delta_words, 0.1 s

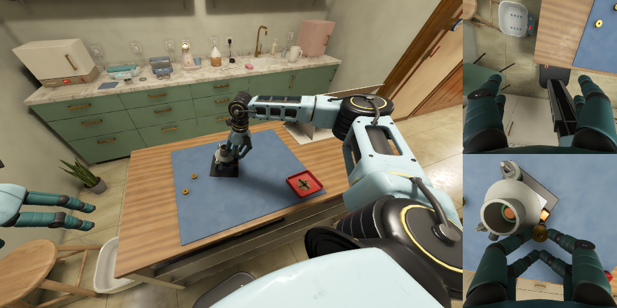R 32 472 447, 0 100 0, 85 0 53, 18, tips 18 -17 130, 19 17 131, -19 5 127, -19 -7 127. L -329 290 82, 0 100 0, 88 0 47, 112, tips 19 66 131, 19 -66 131, -19 -66 131, -19 66 131. Base. Head -28 47. Camera 586, 0 73 69, 100 0 0

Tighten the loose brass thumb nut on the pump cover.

R right 1 ccw 1 close 14t500503499i500494498m500498499r500502499 L right 0 B500500500 E501500
